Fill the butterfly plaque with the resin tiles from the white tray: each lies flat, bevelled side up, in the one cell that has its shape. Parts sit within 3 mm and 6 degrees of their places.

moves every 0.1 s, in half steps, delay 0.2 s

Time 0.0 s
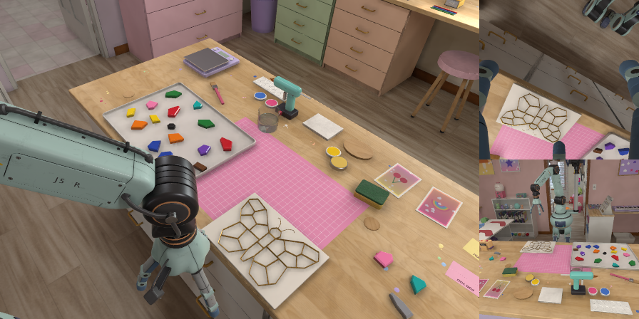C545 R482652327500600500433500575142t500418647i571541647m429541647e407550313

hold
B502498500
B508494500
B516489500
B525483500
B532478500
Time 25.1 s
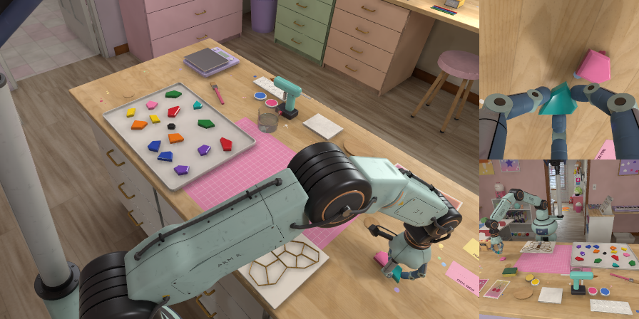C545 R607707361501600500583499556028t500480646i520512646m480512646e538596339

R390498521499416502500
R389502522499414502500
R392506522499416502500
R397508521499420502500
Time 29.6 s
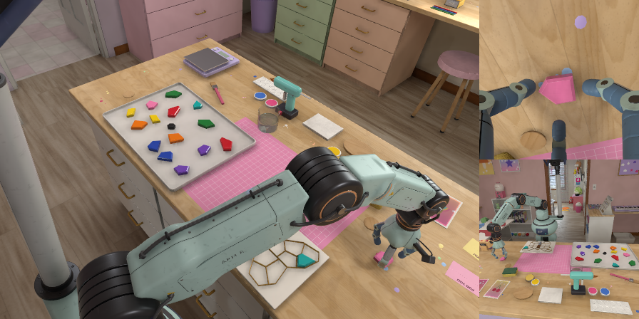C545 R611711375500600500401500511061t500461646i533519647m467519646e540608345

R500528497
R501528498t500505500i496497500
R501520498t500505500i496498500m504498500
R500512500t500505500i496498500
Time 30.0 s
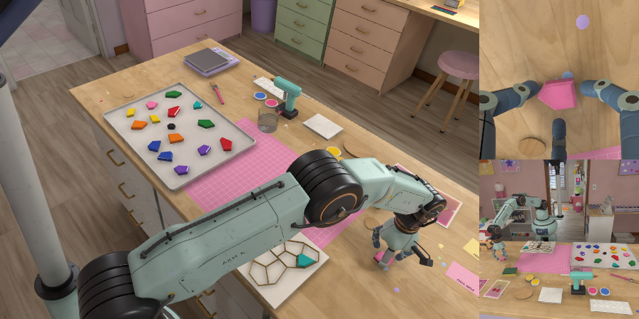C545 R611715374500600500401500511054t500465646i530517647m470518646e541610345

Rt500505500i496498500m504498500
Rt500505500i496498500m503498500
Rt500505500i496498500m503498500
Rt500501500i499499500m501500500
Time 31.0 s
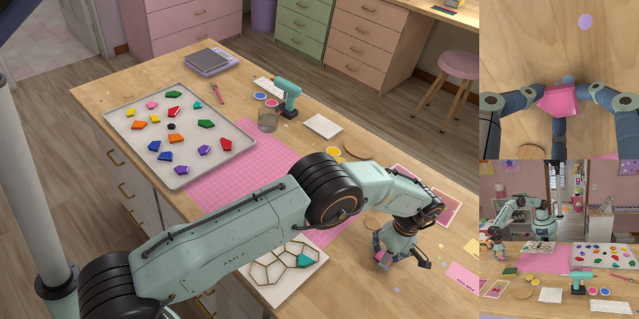C545 R611716375500600500401500511041t500472646i524515646m475515646e541612346

R472470506
R446476514500496500500
R418482520498494499500
R394484526498494499500
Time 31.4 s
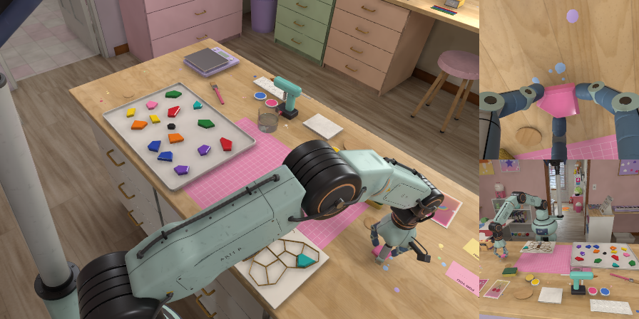C545 R606709376500600500401500511041t500472646i525515646m475515646e539605346

R378486530500494500500
R373488533500494500500
R371492532500494500500
R373494530500494500500
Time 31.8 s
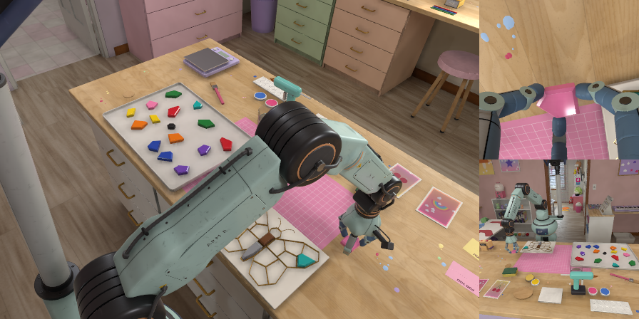C545 R583706381502600500400502506041t500472646i525515646m475515646e528588349

R374498531500492500500
R374502531500492500500
R374506531500494500500
R375508530500494500500
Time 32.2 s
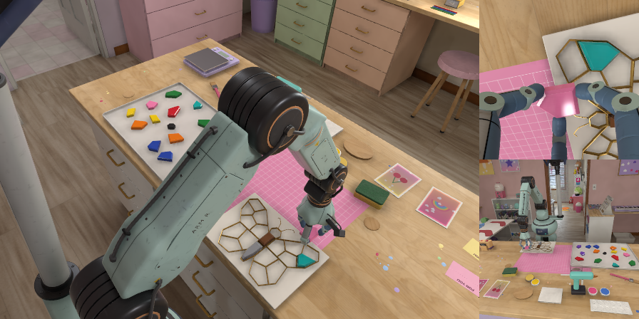C545 R555706388503600500400503500041t500472646i525515646m475515646e514576353

R387510528500494500500
R414510522500494500500
R441510515
R469508507
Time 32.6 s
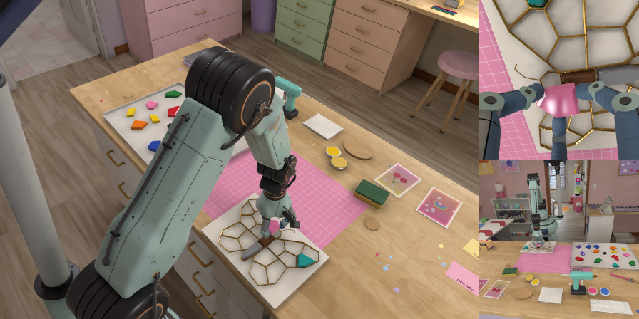C545 R529708394505600500400505496041t500472646i525515646m475515646e502571358

hold
R500500500
hold
R500500500500500503500
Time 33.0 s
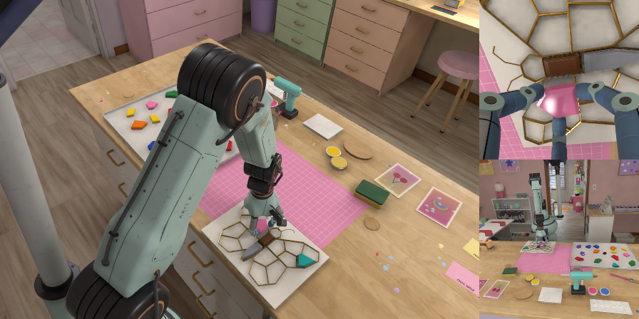C545 R524709395505600500400505495041t500472646i525515646m475515646e499570360

R503510500501504506500
R506520499501506508500
R504522498502506507500
R501518498
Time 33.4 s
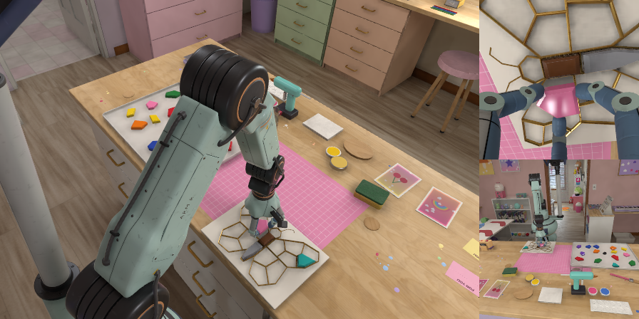C545 R524710395502600501400502497041t500472646i525515646m475515646e500571361

hold
R500502500
hold
hold
Rt500506498i493494497m507495497
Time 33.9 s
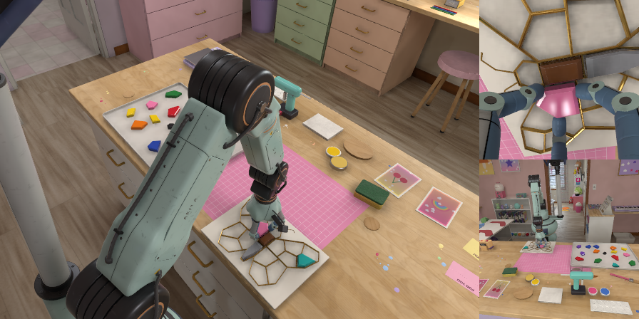C545 R524713395499600502400500499041t500472646i525515646m475515646e503574362

R500502500t500502499i498498499m502498499
Rt500499500i501501500m499501500
R500496500t500497500i503502500m497502500
R500484500t500495500i504503500m496503500
R500474500t500485500i512507500m488507500
R500470500t500487500i510506500m490505500
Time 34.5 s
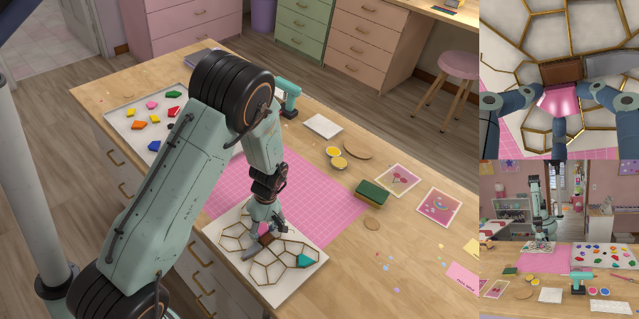C545 R524713395500600501400500499044t500471646i526515646m474515646e503574362

R500474500t500491500
R500484500
Ri501500500
hold
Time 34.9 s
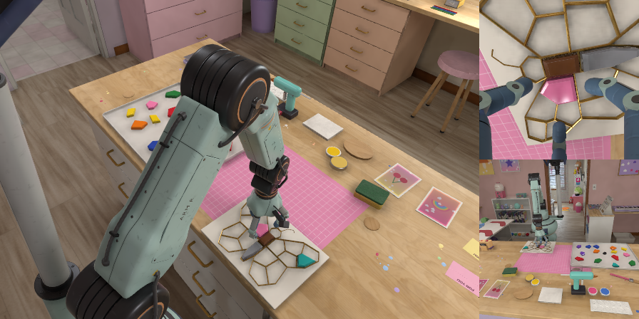C545 R524707395500600502400500499069t500457646i536521646m463521646e500570359

hold
B499501500
B499504500
B500507500
B500511500
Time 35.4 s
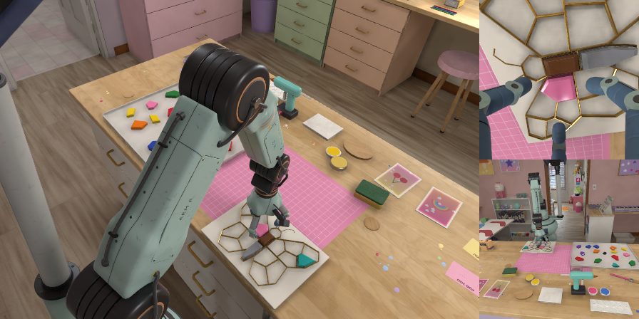C545 R524707395499600502400499499070t500457646i537522646m463521646e500569358

B500514500
B500517500
B500521500
B500524500
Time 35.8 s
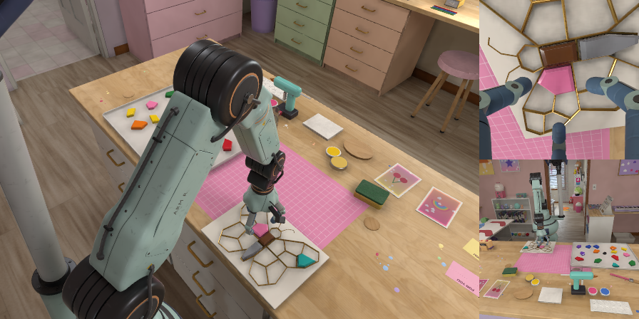C545 R521707398499600502400499499070t500457646i537522646m463521646e497569362

B500526500
B500529500
B500531499
B500533499
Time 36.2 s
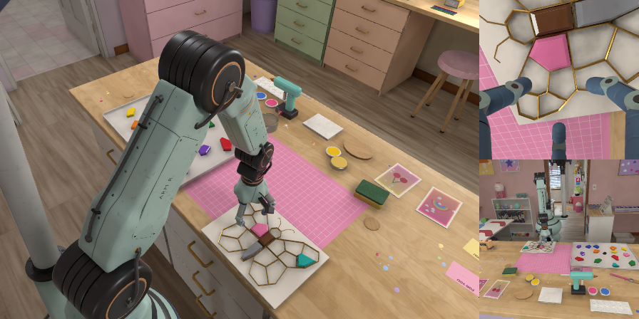C545 R514707406499600501400500499070t500457646i537522646m463521646e490569369

B500535500
B500537500
B500537500
B500537500
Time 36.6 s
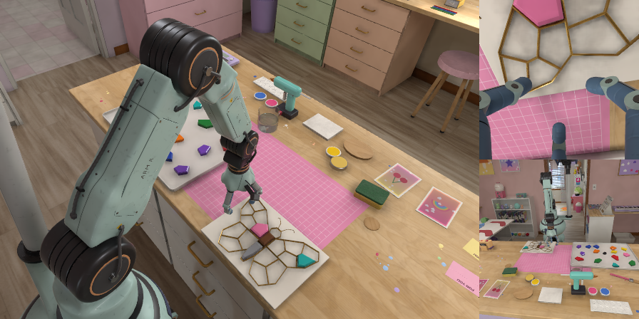C545 R505707416499600502400499499070t500457646i537522646m463521646e481569380

B500538500
B500538500
B499538499
B499538499
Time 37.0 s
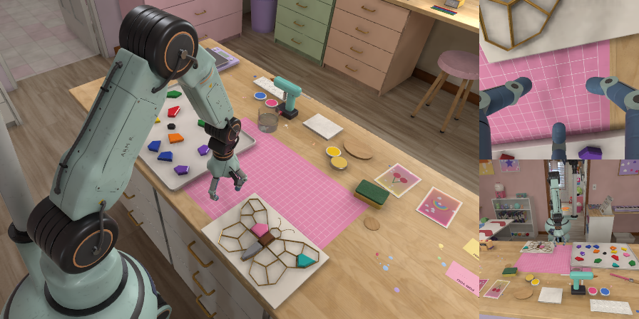C545 R494707429499600502400500499070t500457646i537522646m463521646e470569393

B500537500
B500535500
B500533500
B500531500
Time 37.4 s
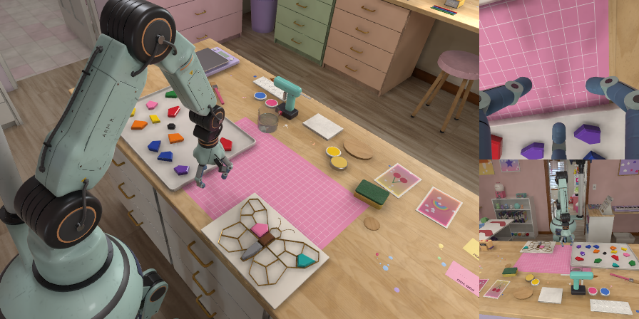C545 R483707441500600501400500499070t500457646i537522646m463521646e459569405

B500529500
B500527500
R500500500 B500524500
B500521500
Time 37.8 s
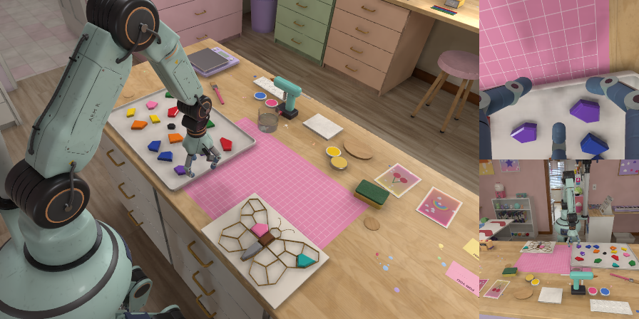C545 R474707452500600501400500499070t500457646i537522646m463521646e450569416

B500518500
B500515500
B500511499
B500508499
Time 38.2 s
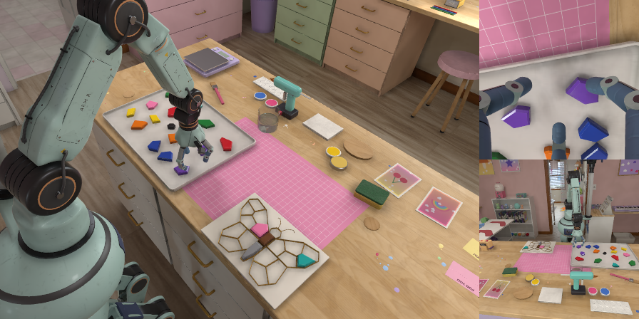C545 R468707459500600501400500499070t500457646i537522646m463521646e444569423

hold
hold
hold
R490496520500512500500
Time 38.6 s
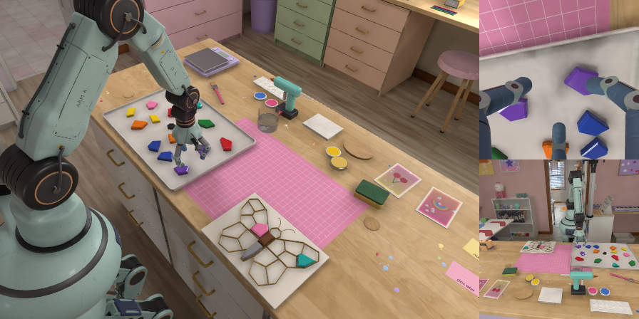C545 R465707462500600501400500499070t500457646i537522646m463521646e441569426

R477494546500528500500
R462496575498544499500
R451502596497558500500
R445510607499564502500
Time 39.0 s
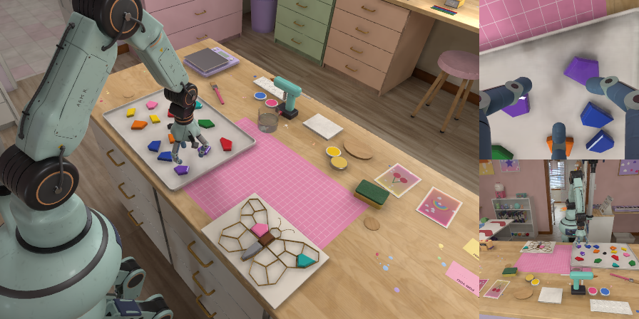C545 R463706466500600501400500510070t500457646i537521646m463521646e440570427

R446516605500564500500
R456518582500552500500
R470516555502534501500
R486508527502518501500
